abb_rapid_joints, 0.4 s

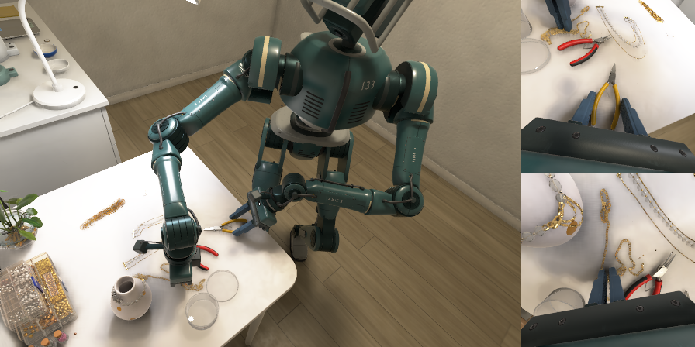R joints 57 44 -55 75 -118 94 -83, 536 -341 15, 1 -4 -100, -96 -28 0, 6. L joints 57 1 -89 94 40 -51 -155, 363 -226 17, 21 -67 -71, -95 -30 0, 45. Torso joints 297. Camera 856 -214 784, -68 4 -74, -8 99 13
T_ROB_R: MoveAbsJ [56.5,44.1,-54.8,75.4,-117.7,94.1,-83.4], vmax, fine, tool0;
T_ROB_R: g_MoveTo 6.4;
T_ROB_L: MoveAbsJ [56.6,1.0,-88.5,93.5,39.6,-50.9,-155.4], vmax, fine, tool0;
T_ROB_L: g_MoveTo 44.6;
Set_torso [297.3];

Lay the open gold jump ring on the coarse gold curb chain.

T_ROB_R: MoveAbsJ [56.8,44.1,-55.0,75.6,-118.0,94.5,-83.2], vmax, fine, tool0;
T_ROB_R: g_MoveTo 15.1;
T_ROB_L: g_MoveTo 30.4;
